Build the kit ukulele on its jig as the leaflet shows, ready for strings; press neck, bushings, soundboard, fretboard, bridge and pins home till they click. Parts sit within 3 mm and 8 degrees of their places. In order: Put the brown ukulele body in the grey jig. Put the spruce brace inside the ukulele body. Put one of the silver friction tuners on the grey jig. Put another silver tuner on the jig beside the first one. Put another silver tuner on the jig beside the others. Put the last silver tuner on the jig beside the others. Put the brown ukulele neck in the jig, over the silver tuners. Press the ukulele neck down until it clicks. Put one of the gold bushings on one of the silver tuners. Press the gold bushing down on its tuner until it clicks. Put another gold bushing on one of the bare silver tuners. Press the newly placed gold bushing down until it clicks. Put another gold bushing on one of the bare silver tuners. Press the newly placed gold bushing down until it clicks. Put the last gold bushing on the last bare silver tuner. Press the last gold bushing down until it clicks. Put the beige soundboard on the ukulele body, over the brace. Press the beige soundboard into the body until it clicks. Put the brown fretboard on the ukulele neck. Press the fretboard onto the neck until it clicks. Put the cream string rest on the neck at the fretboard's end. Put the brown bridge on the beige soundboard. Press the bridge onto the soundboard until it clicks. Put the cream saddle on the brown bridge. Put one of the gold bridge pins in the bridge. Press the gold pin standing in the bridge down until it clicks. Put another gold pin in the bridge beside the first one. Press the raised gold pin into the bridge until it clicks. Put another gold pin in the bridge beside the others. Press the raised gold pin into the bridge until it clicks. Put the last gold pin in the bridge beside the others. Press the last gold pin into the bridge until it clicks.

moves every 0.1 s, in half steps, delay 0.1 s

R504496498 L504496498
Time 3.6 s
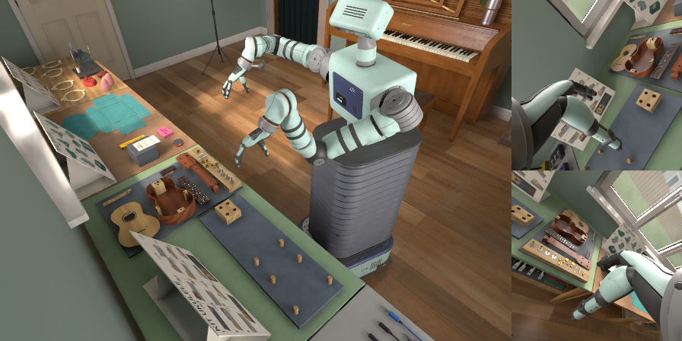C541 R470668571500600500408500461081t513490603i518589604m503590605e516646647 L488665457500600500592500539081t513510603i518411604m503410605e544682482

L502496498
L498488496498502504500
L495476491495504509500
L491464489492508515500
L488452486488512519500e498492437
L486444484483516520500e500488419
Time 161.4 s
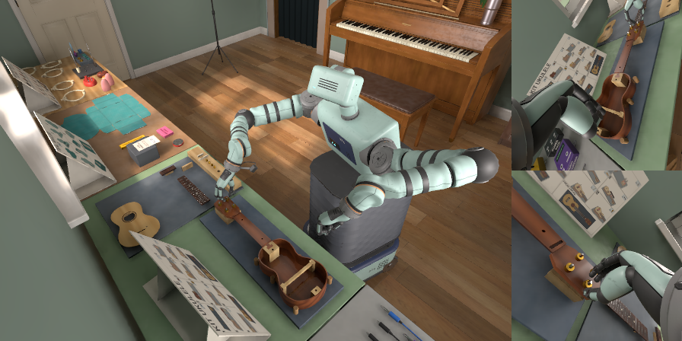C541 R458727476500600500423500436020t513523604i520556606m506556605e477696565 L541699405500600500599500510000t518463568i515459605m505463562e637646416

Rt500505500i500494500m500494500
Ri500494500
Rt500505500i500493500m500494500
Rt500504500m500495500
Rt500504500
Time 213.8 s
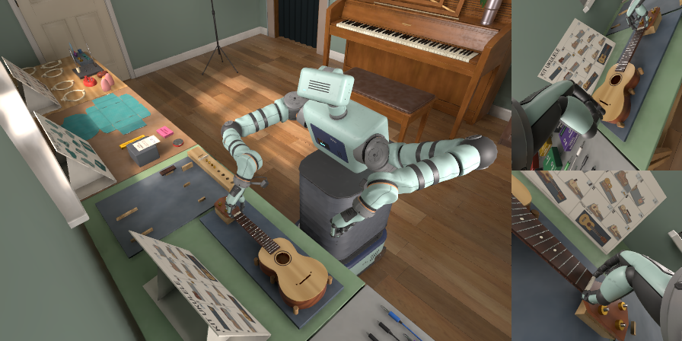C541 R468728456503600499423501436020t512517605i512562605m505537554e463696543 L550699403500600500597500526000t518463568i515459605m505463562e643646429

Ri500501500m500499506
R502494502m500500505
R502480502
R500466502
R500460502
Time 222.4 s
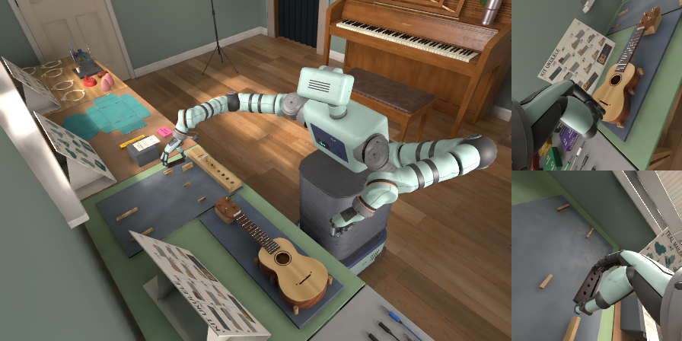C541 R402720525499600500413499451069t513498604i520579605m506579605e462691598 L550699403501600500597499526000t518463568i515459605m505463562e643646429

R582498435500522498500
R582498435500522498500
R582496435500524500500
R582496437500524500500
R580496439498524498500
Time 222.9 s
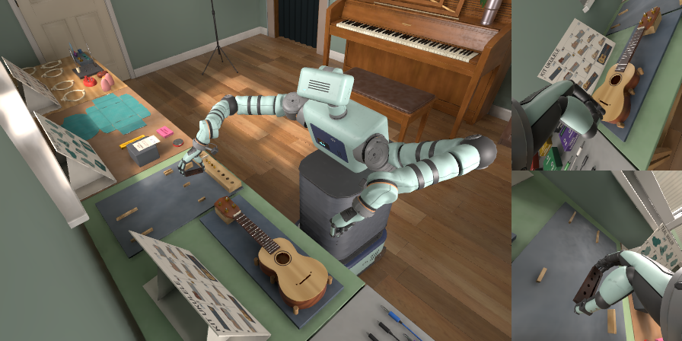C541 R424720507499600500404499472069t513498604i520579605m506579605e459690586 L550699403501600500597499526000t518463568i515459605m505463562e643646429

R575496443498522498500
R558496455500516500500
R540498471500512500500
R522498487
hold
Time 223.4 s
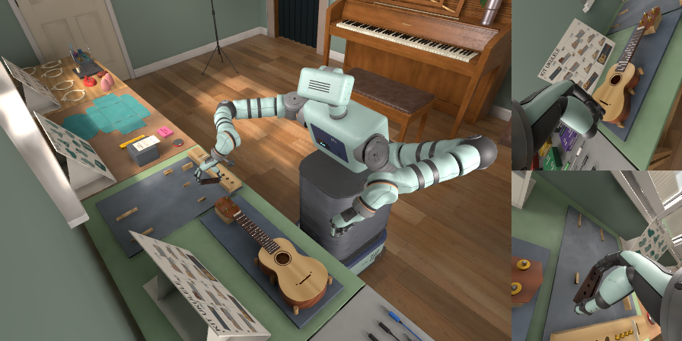C541 R441720493499600500401499490069t513498604i520579605m506579605e457686570 L550699403500600500597499526000t518463568i515459605m505463562e643646429

hold
hold
hold
hold
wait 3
B500501502
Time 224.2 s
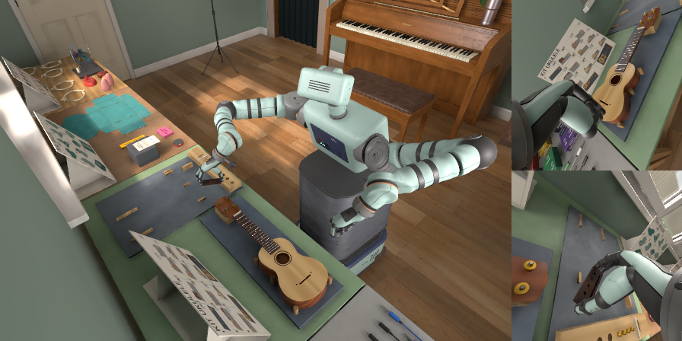C541 R442720492500600500400500490069t513498604i520579605m506579605e457686569 L550699403500600500597500526000t518463568i515459605m505463562e643646429

B501506512
B501512525
R504496497 B502517538
B502522550
B502527560
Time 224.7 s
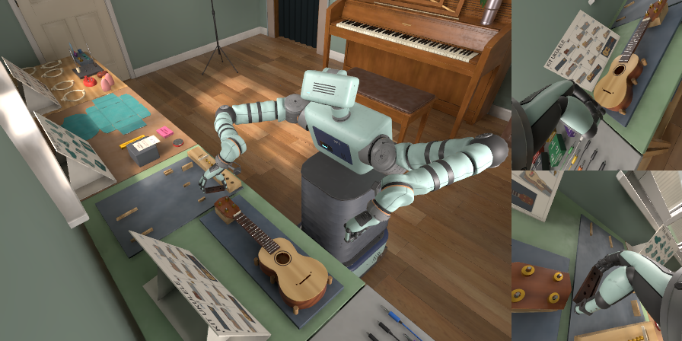C541 R448720478500600500401500483069t513498604i520579605m506579605e458686555 L562699397501600500594499533000t518463568i515459605m505463562e653646428

B503530566
B503532571
B502534573
B502533572
B502531570
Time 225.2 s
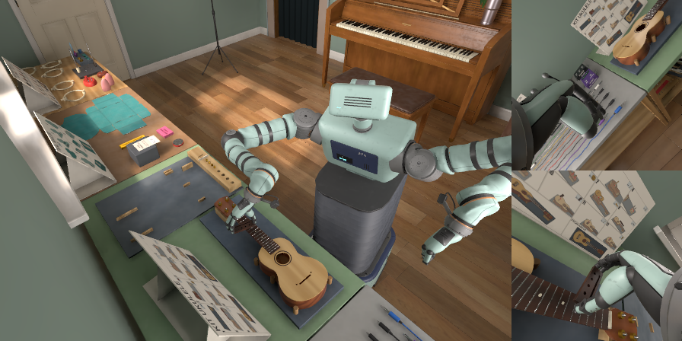C541 R479720428500600500409500459069t513498604i520579605m506579605e469686506 L610699379500600500583499556000t518463568i515459605m505463562e690646433

B502529564
B502525555
B502520544
B502515532
B501509519
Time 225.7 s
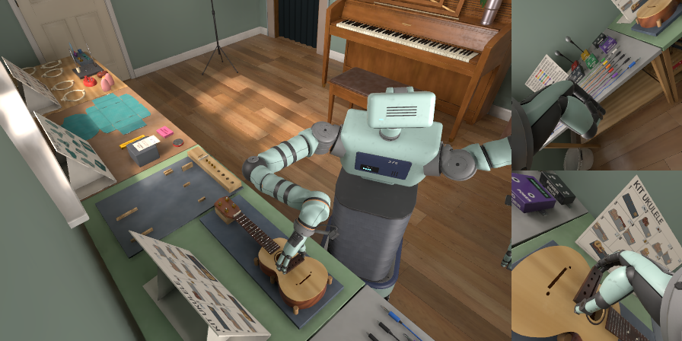C541 R517720393500600500421500439069t513498604i520579605m506579605e489686467 L656699374500600500568500573000t518463568i515459605m505463562e721646446

hold
Rt499517501i500490501
hold
hold
hold
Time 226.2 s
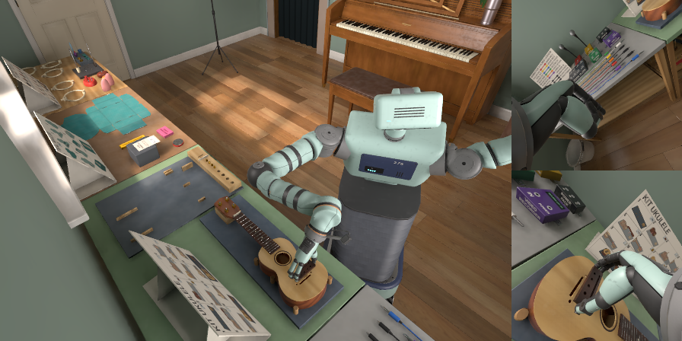C541 R523720389500600500423500437069t512498604i520579605m506579605e493686461 L662699375500600500566500575000t518463568i515459605m505463562e725646448

hold
Rt502517501
hold
hold
hold
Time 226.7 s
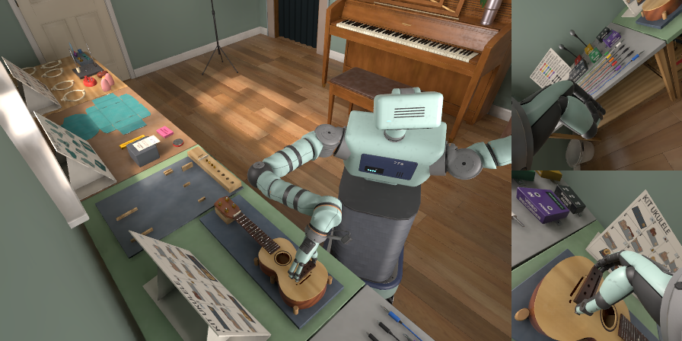C541 R523720389500600500423500437069t512498604i520579605m506579605e493686461 L662699375500600500566500575000t518463568i515459605m505463562e725646448

R500504498500502500500
R500512496502506502500
R500516498
R498516500
R498510502
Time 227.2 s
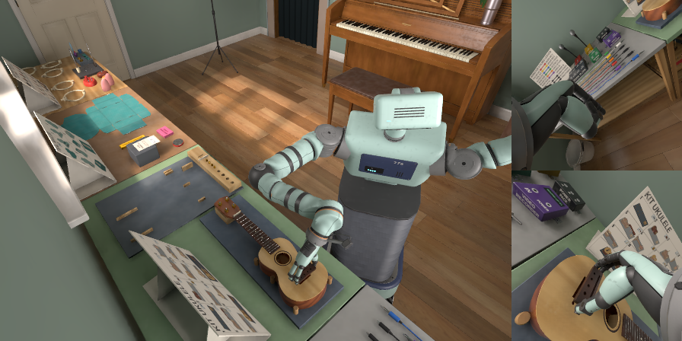C541 R523723388499600501421500439069t512498604i520579605m506579605e494687460 L662699375500600500566500575000t518463568i515459605m505463562e725646448

R500500502
hold
hold
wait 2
R500500504
R500504504
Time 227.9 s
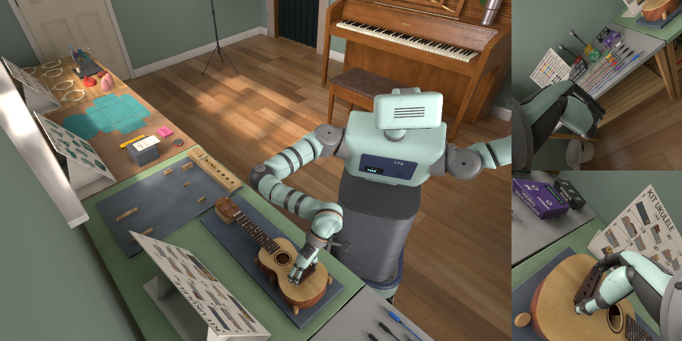C541 R523724388499600501421500439069t512498604i520579605m506579605e494688460 L662699375500600500566500575000t518463568i515459605m505463562e725646448

R500508502
R500508502500500502500t502517501i499490500
R500506502
R500504502
R500504502
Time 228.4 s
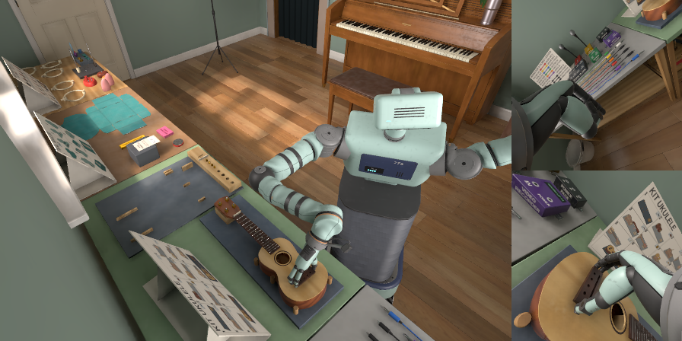C541 R523727388498600501421499439069t513497604i520579605m506579605e494689460 L662699375500600500566500575000t518463568i515459605m505463562e725646448

R500502502
R500500502
hold
hold
hold
hold
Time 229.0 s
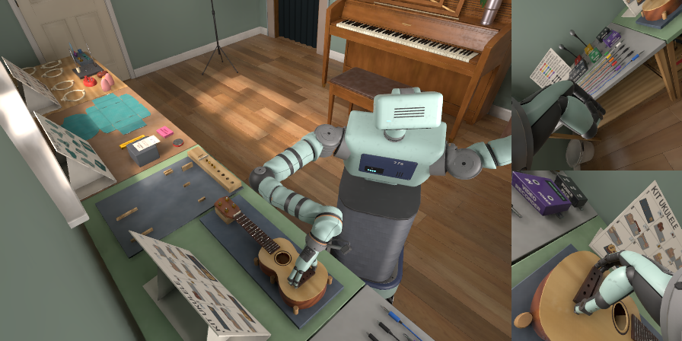C541 R523728388498600501421499439069t513497604i520579605m506579605e494690460 L662699375500600500566500575000t518463568i515459605m505463562e725646448

R502496502
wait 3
Rt500508501i500495501m500496500
Rt500499500i500501500m500501500
hold
Rt500499500i500502500m500502500
Rt501498500i500502500m500502500
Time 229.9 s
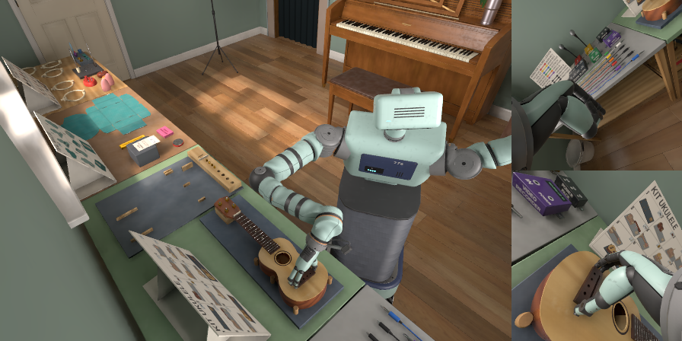C541 R523728388498600501421499439073t512495604i520580605m506581605e494690460 L662699375500600500566500575000t518463568i515459605m505463562e725646448

Rt501497500i500503500m500503500
R500498502t500494499i500508499m500508500
hold
hold
Rt500499500
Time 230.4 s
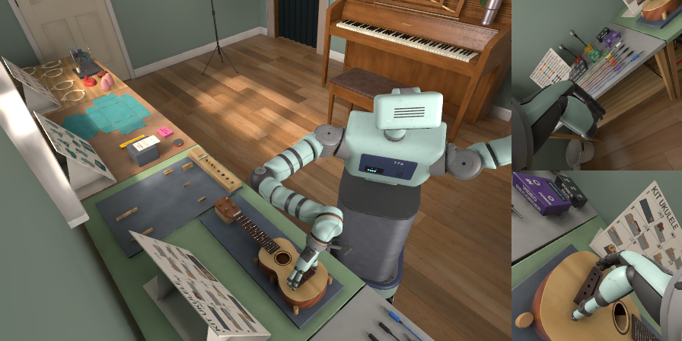C541 R523728388498600501421499439081t513490603i520589604m506589605e494690460 L662699375500600500566500575000t518463568i515459605m505463562e725646448

R500488502
R500476502
R489478493
R468488480498498498500
R457498473498496496500
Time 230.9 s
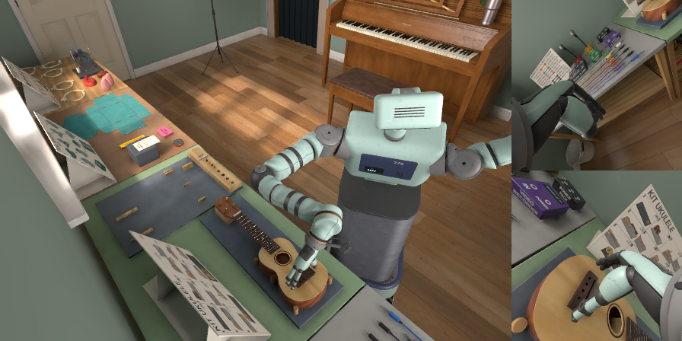C541 R521725386498600500421499438081t513489603i520590604m506589605e494689459 L662699375500600500566500575000t518463568i515459605m505463562e725646448

R457502471
R470508480498498500500
R489514495
R498516502
R500518502
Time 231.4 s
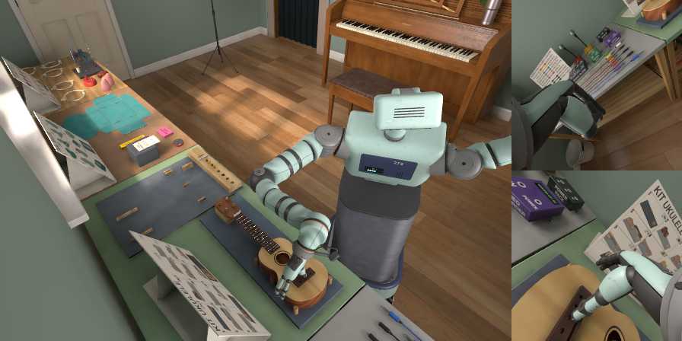C541 R514727380500600500422500437081t513488603i520590604m506589605e494692460 L662699375500600500566500575000t518463568i515459605m505463562e725646448

R500520502
Rt501503501
hold
hold
Rt502505502
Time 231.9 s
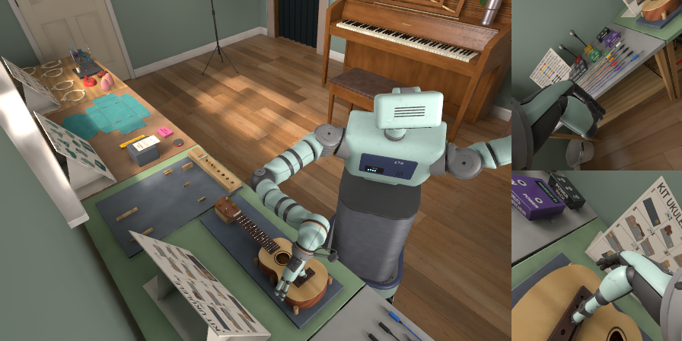C541 R514728380502600501422502437081t512487602i520590604m506589605e494693460 L662699375500600500566500575000t518463568i515459605m505463562e725646447

hold
Rt502506502
R502506504t502506502
R500494504t502507502
R500482504
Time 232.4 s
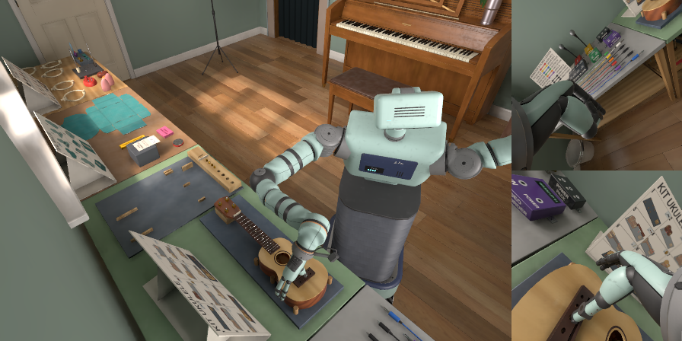C541 R514728380502600501423502437081t512488603i520590604m506589605e494693460 L662699375500600500566500575000t518463568i515459605m505463562e725646447

R500468504t502505502
R502462504t501501500
R502464504t499497499
R500476502
Rt499497499
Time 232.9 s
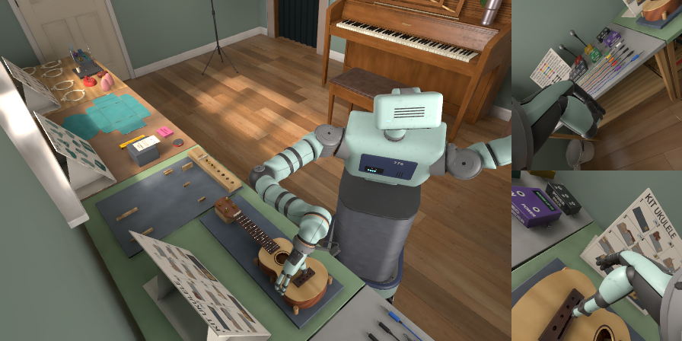C541 R514720380500600500422500437081t514492604i520590604m506589605e494689460 L662699375500600500566500575000t518463568i515459605m505463562e725646448

R500496502
hold
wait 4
Ri499500500m499492500
Ri496500500m498470494
Ri494500500m499454476
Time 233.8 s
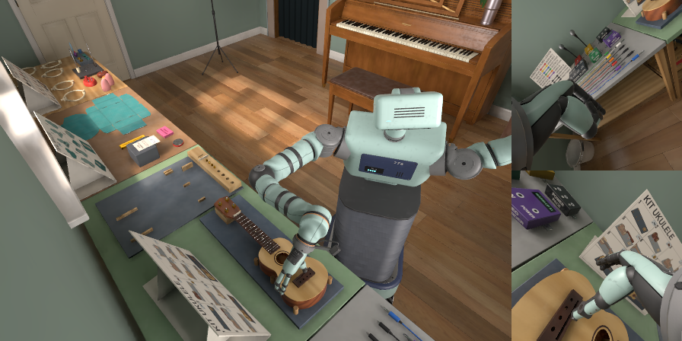C541 R514720380500600500422500437081t513490603i520590604m505588605e494688460 L662699375500600500566500575000t518463568i515459605m505463562e725646448

Ri494499500m500458464
Rm503477467
hold
Rm500498493
Rm500500495
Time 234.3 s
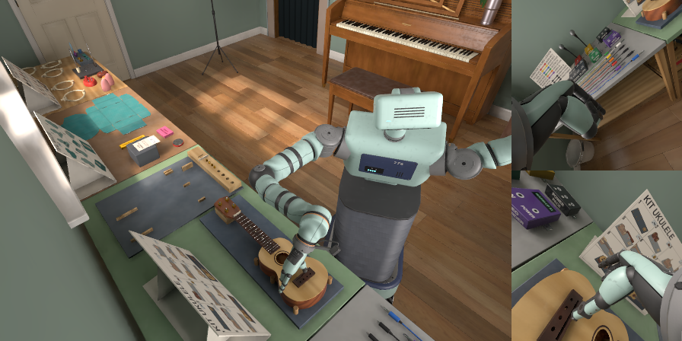C541 R514720380500600500422500437061t513490603i513589604m505537567e494688460 L662699375500600500566500575000t518463568i515459605m505463562e725646448

B500500499
B501502492
B504504480
B506506467
B508508456
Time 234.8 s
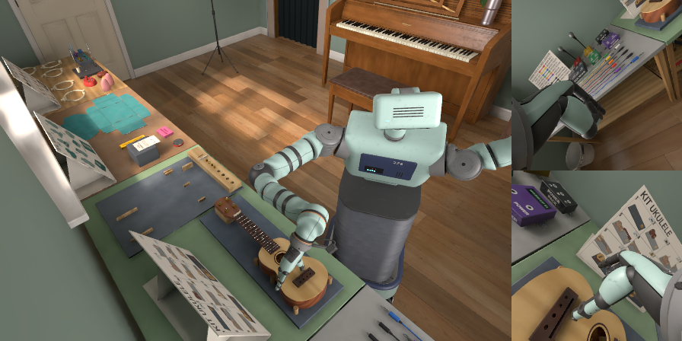C541 R510719383500600499421499439061t513490603i513589604m505537562e493688463 L659698373500600500568500573000t518463568i515459605m505463562e724646444

B510510446
B512511438
B513512432
B513513427
B514514425
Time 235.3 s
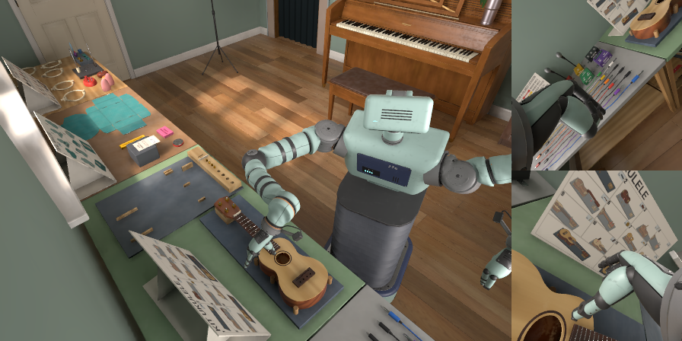C541 R487720402500600500409500458061t513490603i513589604m505537562e487688484 L630699360500600500582500557000t518463568i515459605m505463562e708646416

B514514426
B513513428
B513512433
B512510440
B509509449
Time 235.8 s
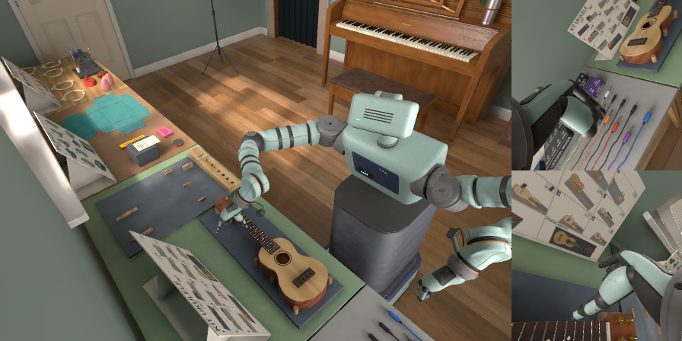C541 R464720434500600500401500484061t513490603i513589604m505537562e487688512 L590699354500600500595499532000t518463568i515459605m505463562e681646386

B507508459
B505505471
B503503483
hold
hold
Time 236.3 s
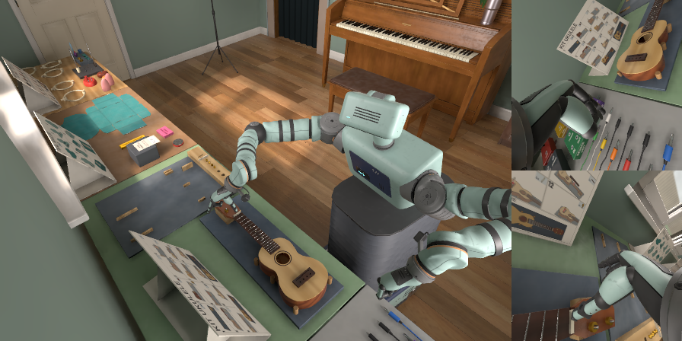C541 R456720452500600500400500498061t513490603i513589604m505537562e489688527 L569699356501600500598499519000t518463568i515459605m505463562e664646375

hold
hold
hold
hold
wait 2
R495496524500496500500t500510501i500495501
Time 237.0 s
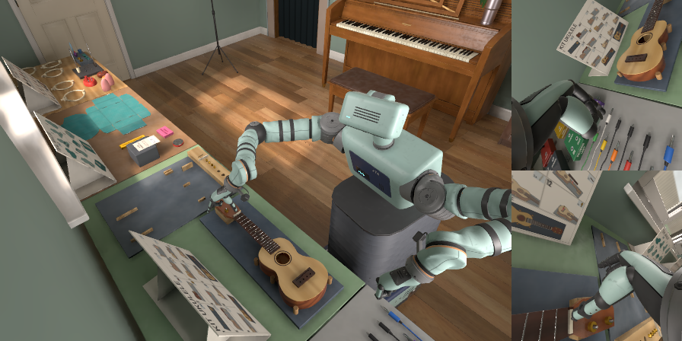C541 R456720452500600500400500498061t513490603i513589604m505537562e489688526 L569699356500600500598500519000t518463568i515459605m505463562e664646374

R488496549500492500500i500489501
R479496570500486500500t500509501i500492501
R473498587500484500500i500495500
R472498597500482500500t500507501i500495501
R472498597500482500500t500501500i500498500
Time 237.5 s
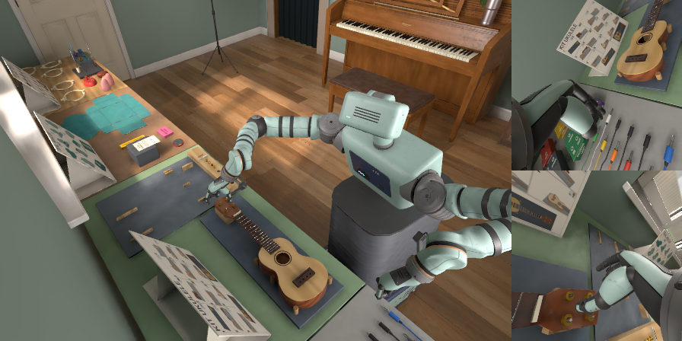C541 R451720466499600500401499489046t513500604i513579605m505537562e491689542 L569699356500600500598500519000t518463568i515459605m505463562e664646374

R470496597500482500500
R470496597500482500500
R470498597500482498500
R470498599500480498500
R472496599500480500500
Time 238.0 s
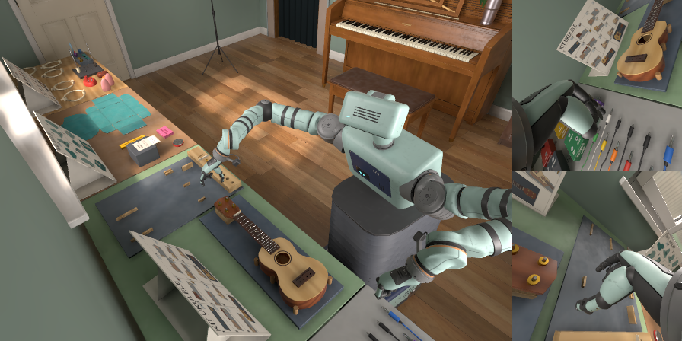C541 R443720493500600500404500471043t513501604i513577605m505537562e501685565 L569699356500600500598500519000t518463568i515459605m505463562e664646374

R472496597500482500500
R472498597500482500500
R470498597500482500500
R470496597502482500500
R472498597502480500500
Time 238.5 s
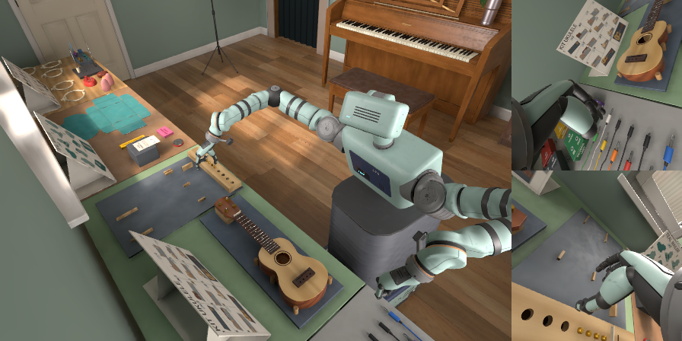C541 R434720520500600499411500454043t513501604i513577605m505537562e512676578 L569699356500600500598500519000t518463568i515459605m505463562e664646374

R472502597500480500500
R472510595500482502500
R477528586502484500500
R481542572502486500500
R488542551502490500500
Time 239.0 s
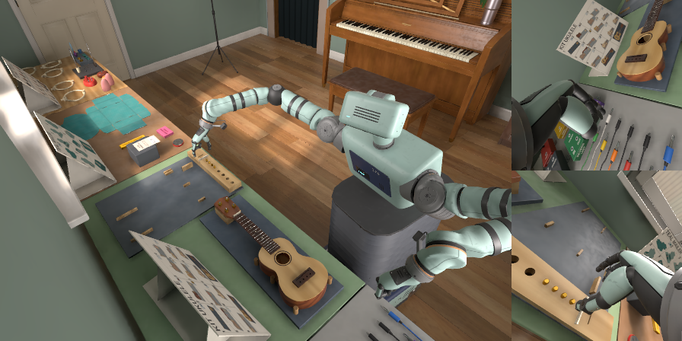C541 R425723546500600499420500440043t513501604i513577605m505537562e514678580 L569699356500600500598500519000t518463568i515459605m505463562e664646374

R494532534502494500500
R498514516
hold
hold
hold
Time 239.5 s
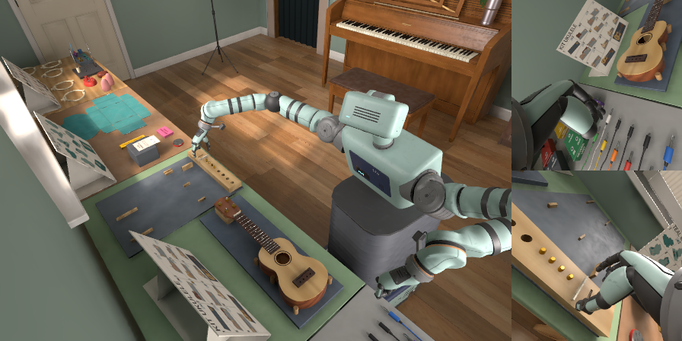C541 R423731554500600499424500435043t513501604i513577605m505537562e512684579 L569699356500600500598500519000t518463568i515459605m505463562e664646374

hold
hold
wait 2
R508510499
R512524497
R508526499
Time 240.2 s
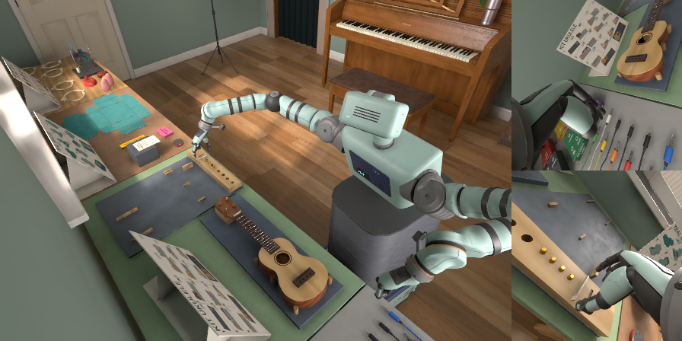C541 R423732554500600500424500435043t513501604i513577605m505537562e512684579 L569699356500600500598500519000t518463568i515459605m505463562e664646374

R504522500
R504512500
hold
hold
Rt500503500i500497500
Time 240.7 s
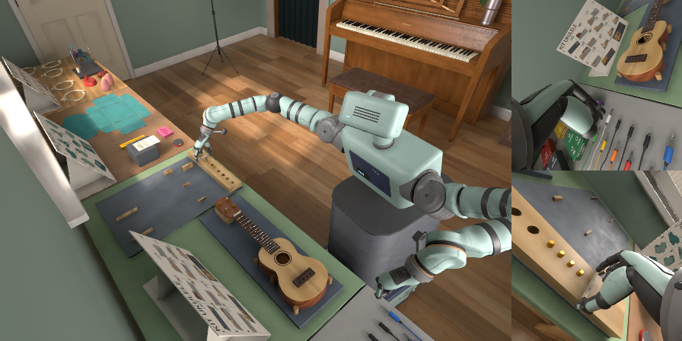C541 R424737554500600500424500435043t513501604i513577605m505537562e512686580 L569699356500600500598500519000t518463568i515459605m505463562e664646374

R502494500t500505500i500495500
Ri500494500
Rt500505500i500495500
Rt499504500i499495500
Rt500504500i499500500
Rt500501500i500497500
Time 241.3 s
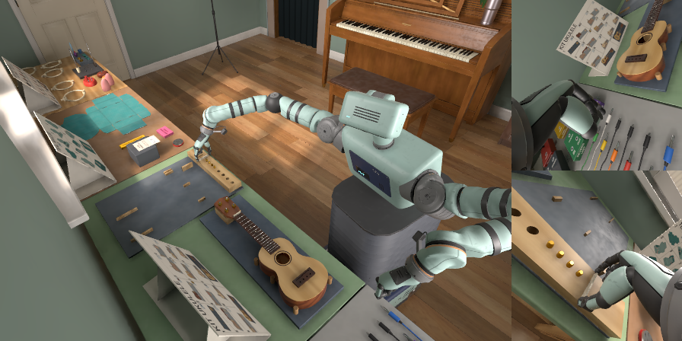C541 R424737554500600500424500435035t513507604i513571605m505537562e512686580 L569699356501600500598499519000t518463568i515459605m505463562e664646374

Rt500505500i501493500m500499498
Rt500509500i501488500m500500497
Rt500510499
Rt501511499i501488499m500500497
hold
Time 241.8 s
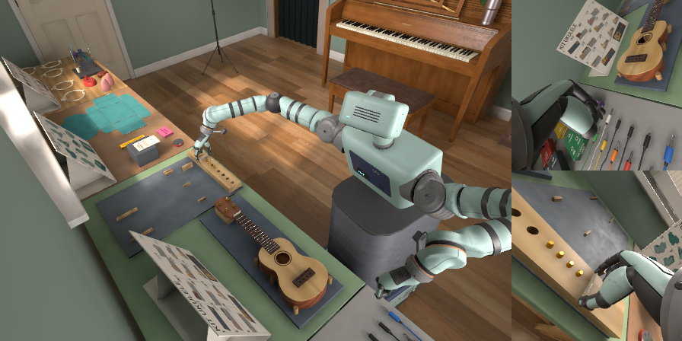C541 R424737554500600500424500435033t513508605i513570606m505537560e512686580 L569699356501600500598499519000t518463568i515459605m505463562e664646374

Rm500500497
hold
hold
R506478497m500500498
R509458491
R517438476
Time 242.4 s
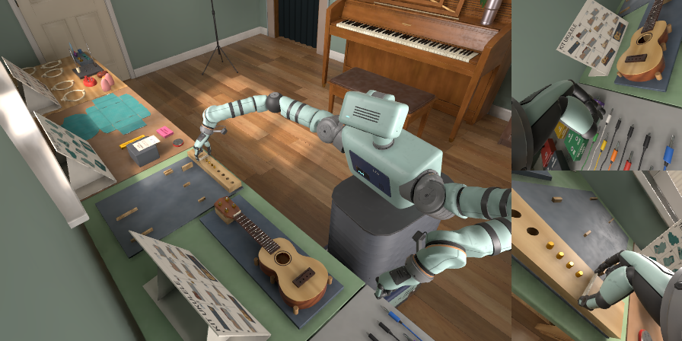C541 R424736553500600500424500435033t513508604i513569605m505537556e513685580 L569699356501600500598499519000t518463568i515459605m505463562e664646374

R527426457m500500498
R542434439
R552452422
R557472412
R557488408
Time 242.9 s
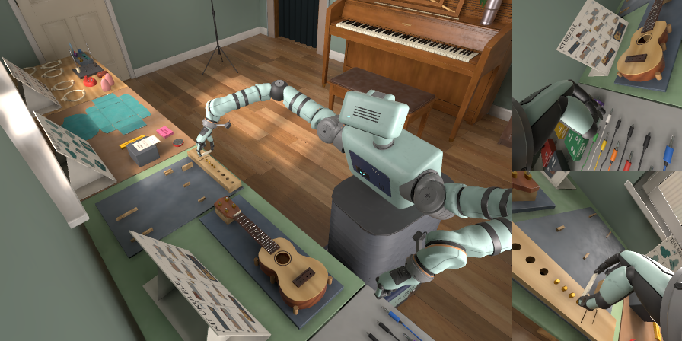C541 R432720539500600501424500436033t513508604i513569605m505537553e517670581 L569699356501600500598499519000t518463568i515459605m505463562e664646374

R558496406498500500500
R558498406
R560496407
R558496406
R558498406e464552484
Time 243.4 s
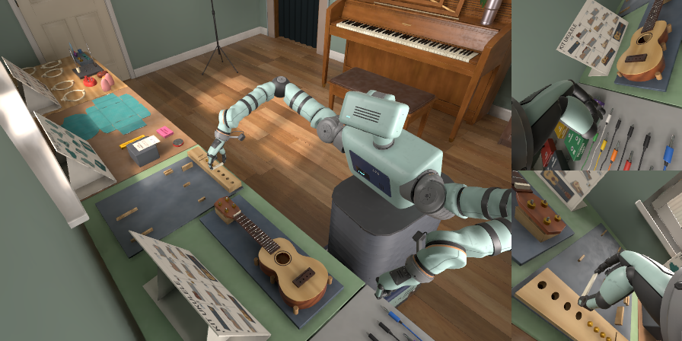C541 R448719514500600500423500436033t513508604i513569605m505537553e518668581 L569699356501600500598499519000t518463568i515459605m505463562e664646374

R557498408
R557496408
R558498406
R556498406
R556496408
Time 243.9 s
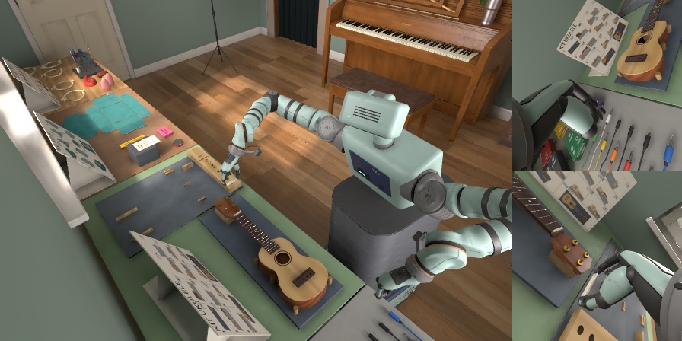C541 R464719488500600500423500436033t513508604i513569605m505537553e506682573 L569699356501600500598499519000t518463568i515459605m505463562e664646374

R557496408
R557498408
R558498406
R558496406
R557496408
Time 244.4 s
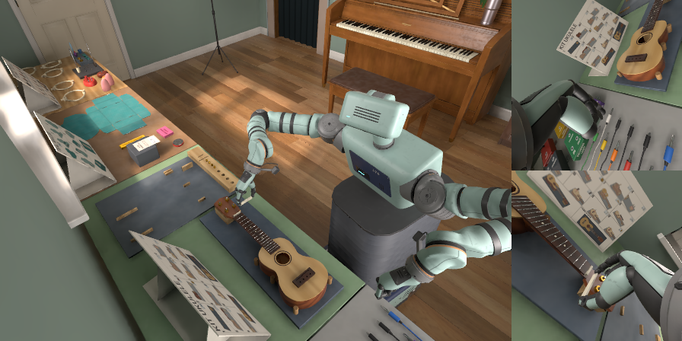C541 R479719461500600500423500436033t513508604i513569605m505537553e494691550 L569699356501600500598499519000t518463568i515459605m505463562e664646374

R557498408
R557498408
R557496410
R557496410e507504392
R557498408e515504393
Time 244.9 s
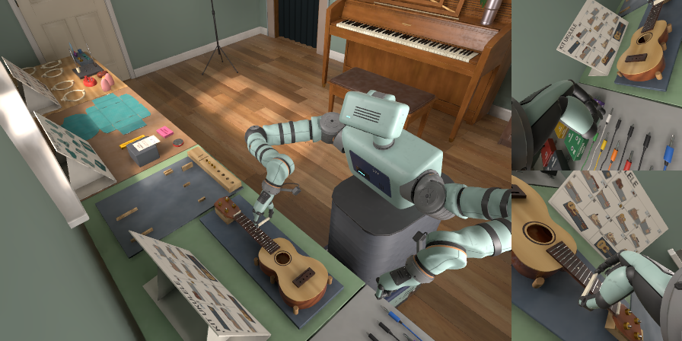C541 R495719435500600501423500436033t513508604i513569605m505537553e490691520 L569699356501600500598499519000t518463568i515459605m505463562e664646374

R555498410e525500396
R555496410e532498399
R557498410e540500402
R555500410t500511500m500501499
R553500414
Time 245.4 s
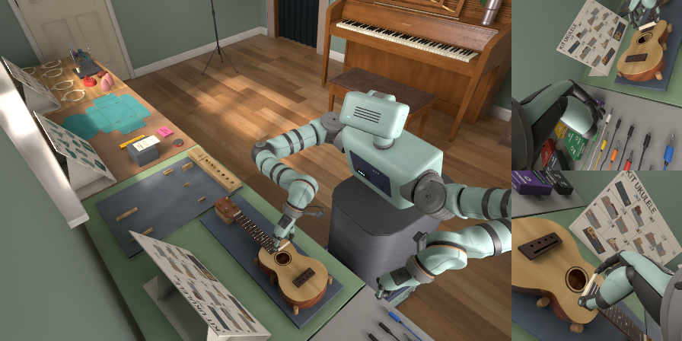C541 R510720409500600501423500436033t513508604i513569605m505537553e497689491 L569699356501600500598499519000t518463568i515459605m505463562e664646374

R550506419
R538512440
R523518462
R510512483
hold
